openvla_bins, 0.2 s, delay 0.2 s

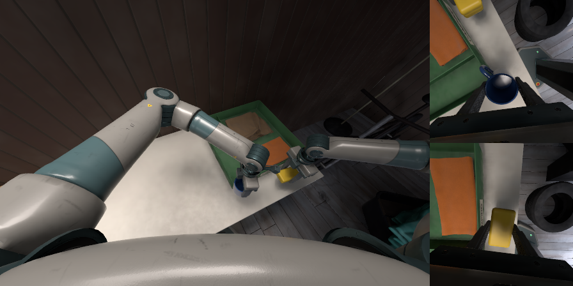R 369 160 724, 1 58 82, 30 78 -55, 60. L 129 196 663, 0 58 81, 3 81 -58, 79. Base. Head 0 54. Camera 814, 0 -58 -82

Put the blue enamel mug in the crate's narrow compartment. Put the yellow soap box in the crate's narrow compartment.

111 123 130 128 126 126 107 122 108 141 128 119 115 146 128 128 128 128 128
